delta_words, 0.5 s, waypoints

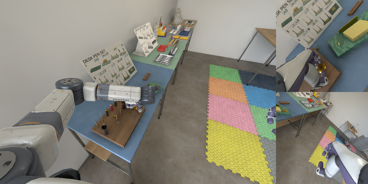R 437 336 190, -1 100 0, 38 0 93, 11, tips 18 28 107, 18 66 108, 6 43 74, -10 40 66, -21 39 59. L -17 546 448, 0 100 0, 68 0 -73, 16, tips 17 -24 107, 18 -68 108, 7 -44 68, -10 -40 60, -21 -39 54. Head 22 42. Camera 1348, 0 67 74, 100 0 0

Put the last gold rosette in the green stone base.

R right 0 open 1t500500500i500500500m500500500r500500500l501500500 L right 18 up 21 away 39 cw 1 close 15t500489495i502511495m500499496r500498496l500499498 E500500
